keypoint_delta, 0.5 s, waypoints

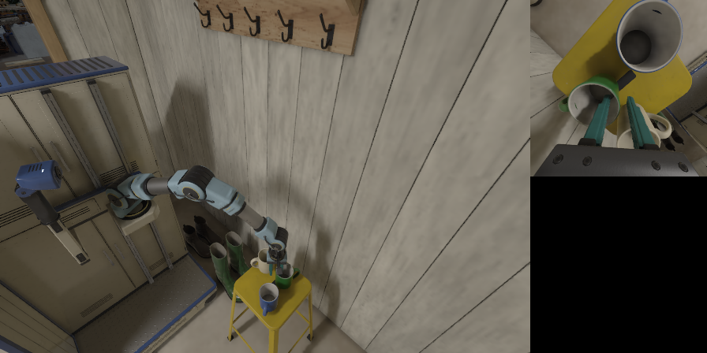R 52 995 570, -1 100 0, -100 -1 4, 30. Camera 1719, 0 62 78, 100 -1 0

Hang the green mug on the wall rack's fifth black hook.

R500510500470499502530500500
